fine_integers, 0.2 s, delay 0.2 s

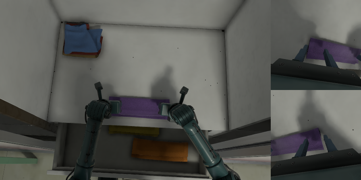R 474 -123 826, 33 14 -93, -3 -99 -16, 52. L 475 110 831, 33 -16 -93, -1 -99 17, 55. Base. Camera 237 15 1916, 27 0 -96, 5 -100 1
47422,-12289,82595,-29467,825,-4917,5229,47532,11046,83068,29296,300,5011,5457,0,0,0

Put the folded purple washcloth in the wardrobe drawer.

47303,-12063,81009,-29468,829,-4912,5229,47115,11240,81402,29302,286,4999,5457,-17,0,0
